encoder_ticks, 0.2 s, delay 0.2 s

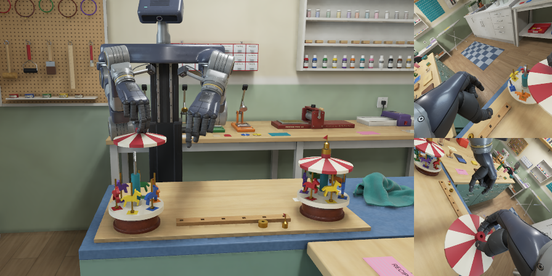R joints -13 60 4 83 9 -107 -15, 586 -67 270, 2 1 -100, 87 50 2, 17, tips 15 29 125, 23 62 125, 6 60 125, -10 42 56, -22 42 51. L joints -6 72 3 49 15 -87 -9, 697 83 255, -6 -17 -98, -94 34 0, 30, tips 15 -15 124, 15 -78 125, 6 -44 75, -9 -40 66, -21 -39 59. Torso joints 633. Base. Camera 1675 20 470, -97 10 -21, 10 99 1
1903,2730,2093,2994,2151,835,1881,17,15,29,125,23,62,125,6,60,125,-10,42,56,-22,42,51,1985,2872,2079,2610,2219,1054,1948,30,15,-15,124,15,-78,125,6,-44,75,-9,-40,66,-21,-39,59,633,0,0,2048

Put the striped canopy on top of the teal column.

1936,2868,2096,2731,2159,961,1840,2,17,53,117,21,50,121,5,50,121,-10,42,57,-21,41,52,1985,2871,2079,2612,2219,1052,1948,30,15,-16,124,15,-77,125,6,-43,75,-10,-40,66,-21,-39,59,633,0,0,2048
